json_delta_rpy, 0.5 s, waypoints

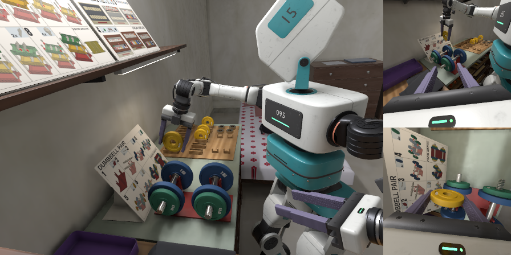R 525 -208 258, 29 -17 -94, -81 48 -34, 93. L 325 285 285, 36 -88 -30, -93 -38 0, 64. Base. Camera 638 640 695, -22 -89 -40, -96 28 -10

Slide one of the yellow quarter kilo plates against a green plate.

{"right": {"position": {"x": 99.1, "y": 166.9, "z": -7.5}, "rotation": {"roll": -5.6, "pitch": -9.8, "yaw": 1.5}, "grip": 0.62}, "left": {"position": {"x": 0.0, "y": 0.3, "z": -0.2}}, "base": {"forward": 0.0, "left": -0.1, "turn_left": 0.0}}
